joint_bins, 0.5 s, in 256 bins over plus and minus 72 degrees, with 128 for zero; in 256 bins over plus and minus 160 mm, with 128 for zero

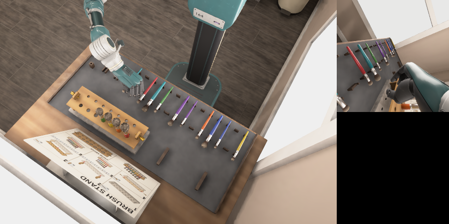R joints 50 61 -53 112 102 -54 -70, 492 -106 121, 39 21 -90, -17 97 16, 10, tips 15 29 124, 15 65 125, 6 43 74, -10 40 66, -21 39 59. Torso joints 656. Base. Camera 857 191 1083, -36 -14 -92, -48 88 6

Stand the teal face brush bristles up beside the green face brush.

139 114 118 114 133 111 155 28 128 128 128 128 128 128 128 128 128 128 128 128 128 128 128 127 128 128 128
